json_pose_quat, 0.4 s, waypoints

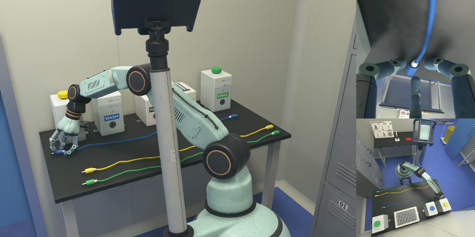R 515 443 812, -4 43 -90, -97 20 14, 34, tips 0 -26 146, 20 13 146, -22 13 147. Base. Camera -784 523 1521, 82 -39 -43, -43 -90 -1
{"arm": {"position": [0.515, 0.443, 0.812], "rotation": [0.123, -0.604, 0.765, 0.187], "gripper": 0.034, "thumb": [0.000, -0.026, 0.146], "index": [0.020, 0.013, 0.146], "middle": [-0.022, 0.013, 0.147]}, "base": [0.000, 0.000, 0.000]}

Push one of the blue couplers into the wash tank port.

{"arm": {"position": [0.514, 0.443, 0.809], "rotation": [0.121, -0.608, 0.761, 0.191], "gripper": 0.025, "thumb": [0.000, -0.020, 0.147], "index": [0.017, 0.010, 0.147], "middle": [-0.018, 0.011, 0.147]}, "base": [-0.001, 0.000, 0.001]}
